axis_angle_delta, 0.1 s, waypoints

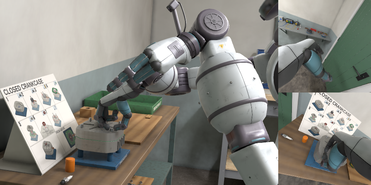R 675 129 984, 0 0 -100, 99 -15 0, 4, tips 24 40 133, 27 74 136, 9 54 84. L 532 590 1231, 79 5 -61, 9 -100 4, 68, tips 21 2 153, 21 -118 155, 9 -54 93. Base. Camera 272 1553 1380, 21 -96 -17, -97 -23 7

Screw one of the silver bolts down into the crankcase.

right position: 0.1 -0.3 0.1; rotation: 0.01 0.00 1.00 13.8; gripper: 1.1; thumb: 0.0 -0.4 0.0; index: -0.1 0.7 -0.1; middle: 0.0 0.0 0.5
left position: 0.0 -0.1 0.0; rotation: -0.64 -0.53 -0.55 0.2; gripper: 6.7; thumb: 0.0 -0.1 0.0; index: 0.0 0.1 0.1; middle: 0.0 0.0 0.0
base: 0.0 0.0 0.0
